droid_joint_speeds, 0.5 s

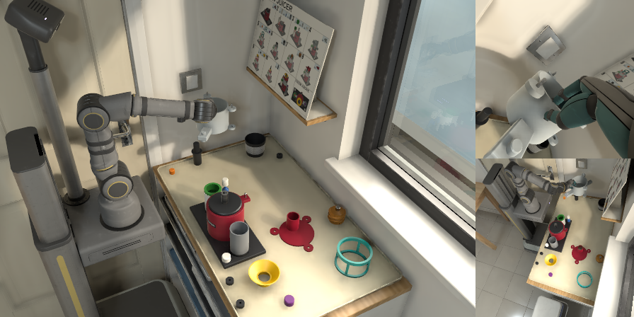R joints 2 -11 -11 115 60 66 -93, 426 77 291, 21 32 -93, 49 78 38, 0, tips 13 36 103, 18 45 105, 4 45 106. Torso joints 494. Base. Camera -82 -1178 1177, 35 70 -62, 90 -45 0

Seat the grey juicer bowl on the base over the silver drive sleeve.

[-0.01, 0.02, -0.01, 0.04, 0.04, 0.02, -0.09, 1.00, 0.000, 0.000, 0.000, 0.000, 0.000, 0.000, 0.000, 0.000, 0.000, 0.000, 0.000, 0.000, 0.000]
